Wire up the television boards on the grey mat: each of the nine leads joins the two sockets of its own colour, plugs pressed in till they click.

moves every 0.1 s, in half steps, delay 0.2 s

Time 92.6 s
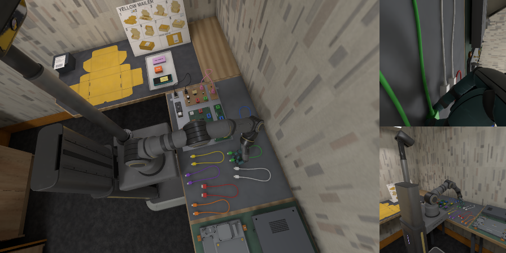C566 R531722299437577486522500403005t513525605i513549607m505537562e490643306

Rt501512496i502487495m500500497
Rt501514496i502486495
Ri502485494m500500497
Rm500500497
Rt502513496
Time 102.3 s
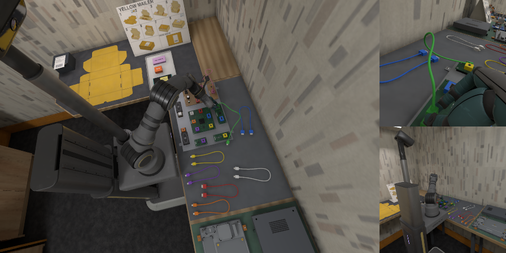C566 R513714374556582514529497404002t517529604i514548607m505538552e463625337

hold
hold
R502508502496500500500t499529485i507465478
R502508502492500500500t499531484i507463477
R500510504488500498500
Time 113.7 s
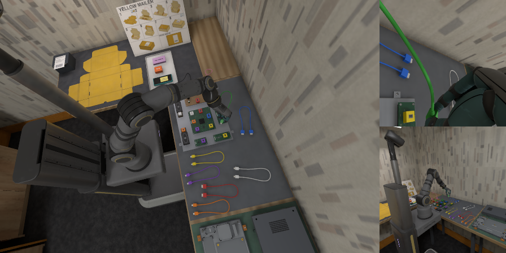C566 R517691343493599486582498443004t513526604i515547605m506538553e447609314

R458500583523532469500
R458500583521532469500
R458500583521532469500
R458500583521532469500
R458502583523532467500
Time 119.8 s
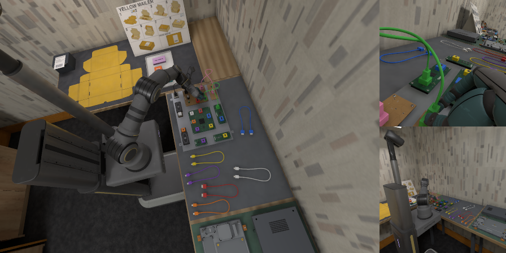C566 R495715390559581505528485405001t517529603i513548606m506538553e443636352

hold
R504508500t499515494i503482492
R502500500t499500500i500499500
R502494500502502500500t499499500i499501500
R504488498504504500500t499499500
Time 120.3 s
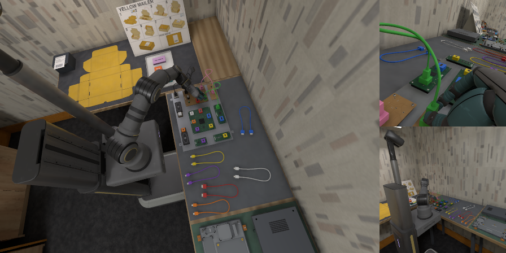C566 R495715390558581505529485405001t519530603i518550606m506538553e443636352

R504482498508506500500t500498500i499501499
R504476498510510502500t500498500i499501499
R504474500512510504500t500497500i498502499
R504476500510510504500t500498500
R504482500508508502500t499499500i499503500m500500502
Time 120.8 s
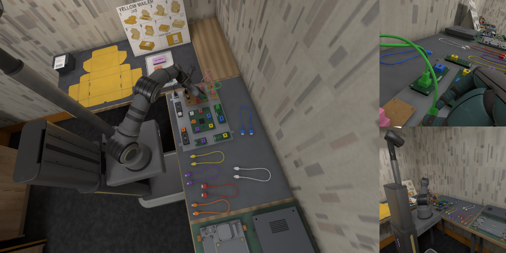C566 R496713391558581506525489404006t518526603i514552606m506538553e443634351

Rt497500501i500502500m500500504
Rt496500501i500501500m500499503
Rm500499506
Rm500500504
Rt499499500
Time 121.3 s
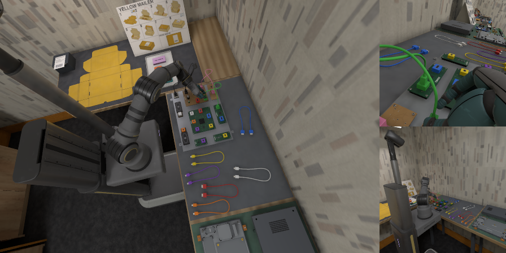C566 R496710391557582506521493402009t515525604i513555605m506537556e444633350

Rt499501500i500497500m500500503
Rt499504500i500495500
R502500498t499504500
R502502498500498502500i501495500
Rt500503500
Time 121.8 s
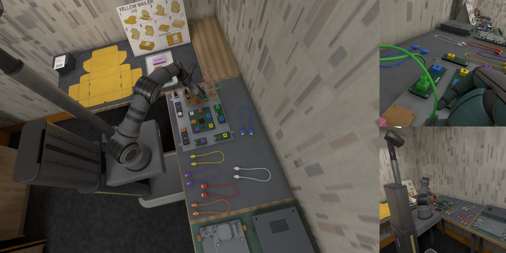C566 R496710391557582506521493402005t513526604i513552605m506536562e444633350

R502506498t500502500i500498500
R502510498t501505499i501494498
R502514498t500501500i500499500
R500514498t500503499i500496499
R500516498t501511496i502489496m500500498
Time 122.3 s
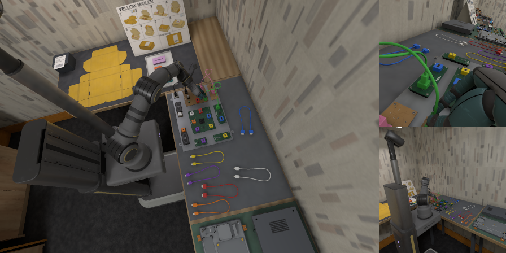C566 R496711391557582507522493403000t513531604i514546605m506536562e444633350

R500520500t502520491i504481490m500500497
R500524500t502521491i504480490
R500528500m500500497
Rm500500497
R502522502500500502500t501519492i504481491
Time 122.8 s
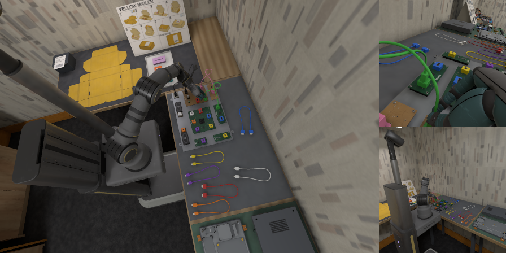C566 R496712391558581507522493403000t514532603i514545604m506536559e444634350

Rt501516493i503483492m500500497
Rt500513495i502486494
Rt500511496i502488495m500500498
Rt500510497i502489496m500500498
R500514500t500507498i502492497m500500499
R500502498500500502500t499497500i500503500m500500502
R500494498500500500500t498486501i498514501m500500505
R496490496t498482501i498519501
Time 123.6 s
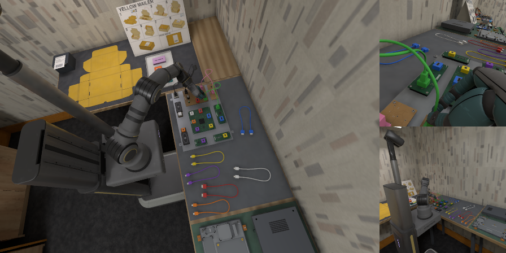C566 R496712391558581507521493403000t515533604i515545605m506537554e444634350

R490484496t498480501i498518500m499500505
R480480495t499490500i499509500m499500504
R472472495t500496500i500502500
R468460493m500500502
R470442493t500501500
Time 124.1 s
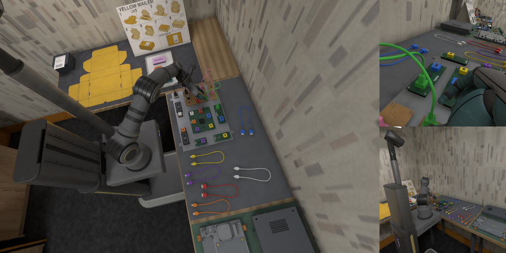C566 R495710390558581507521493403023t513514605i512564605m505536561e443632349

R476422493
R482402496
R492382498
R496376498
R500382498
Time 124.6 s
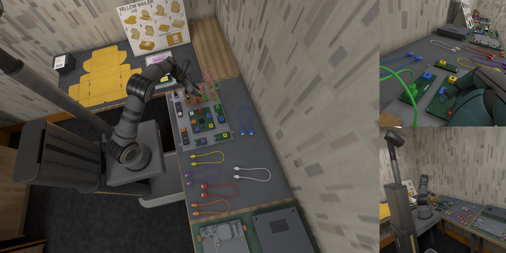C566 R489699390558581507522493403023t513514604i513564606m505536562e440624346

R500402498
R502426498
R502452498
hold
hold
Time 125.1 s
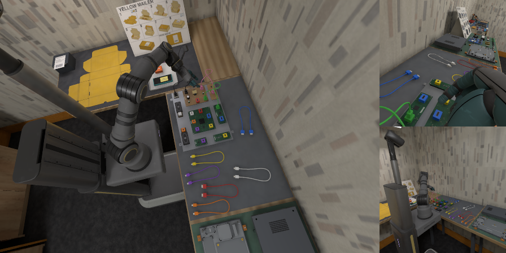C566 R489677390558581507521493403023t513515604i513564606m505536562e436616340

hold
R500498498
hold
B500499500
B503492500
B509479500
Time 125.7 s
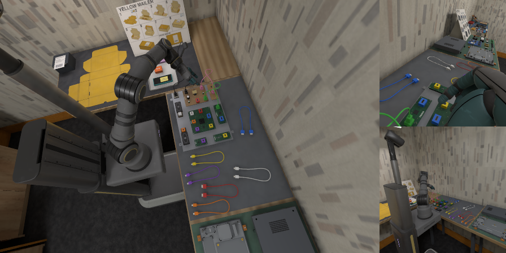C566 R489674390558581507521493403023t513515604i513564606m505536562e436615339

B515464500
B519453501
B521448501
B521447501
B519452500
